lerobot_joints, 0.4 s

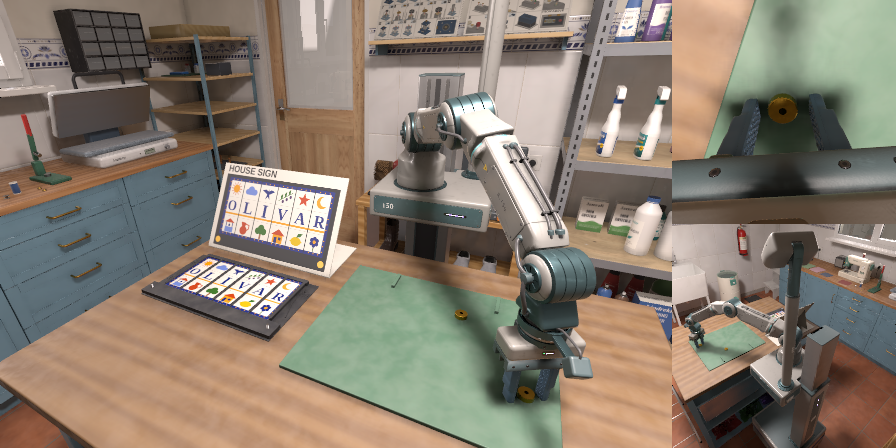R joints -25 70 10 52 -11 59 5, 661 335 24, 0 0 -100, 48 -88 0, 44. Torso joints 602. Base. Camera 1161 257 531, -80 -41 -43, -44 90 -3
{"j1.pos": -24.8, "j2.pos": 70.1, "j3.pos": 10.1, "j4.pos": 51.9, "j5.pos": -10.9, "j6.pos": 58.6, "j7.pos": 5.0, "grip.pos": 40, "t1.pos": 602.2, "forward.pos": 0.0, "left.pos": 0.0, "turn_left.pos": 0.0}

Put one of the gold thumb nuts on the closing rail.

{"j1.pos": -24.8, "j2.pos": 70.1, "j3.pos": 10.0, "j4.pos": 51.9, "j5.pos": -10.9, "j6.pos": 58.5, "j7.pos": 5.1, "grip.pos": 3, "t1.pos": 602.2, "forward.pos": 0.0, "left.pos": 0.0, "turn_left.pos": 0.0}
